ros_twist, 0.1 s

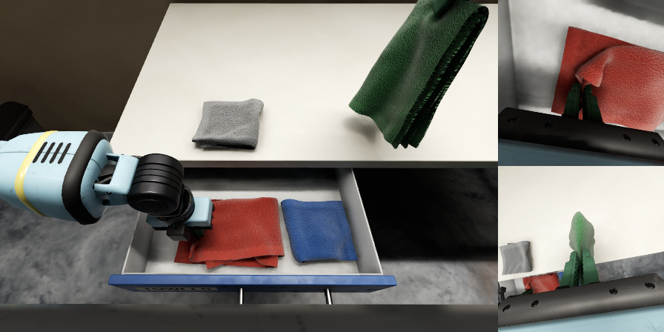R 580 -276 1063, 37 1 -93, 1 -100 0, 8. L 384 116 695, 0 -9 -100, -2 -100 9, 8. Base. Head 0 56. Camera 213 0 1206, 56 0 -83, 0 -100 0

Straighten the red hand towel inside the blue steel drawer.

right_twist: {linear: {x: 0.000, y: 0.000, z: 0.000}, angular: {x: 0.00, y: 0.00, z: 0.00}}
right_gripper: {position: 0.004}
left_twist: {linear: {x: -0.005, y: 0.052, z: 0.000}, angular: {x: 0.07, y: 0.00, z: 0.00}}
left_gripper: {position: 0.008}
cmd_vel: {linear: {x: 0.000, y: 0.000}, angular: {z: 0.00}}
head: {pan: 0.00, tilt: 0.00}
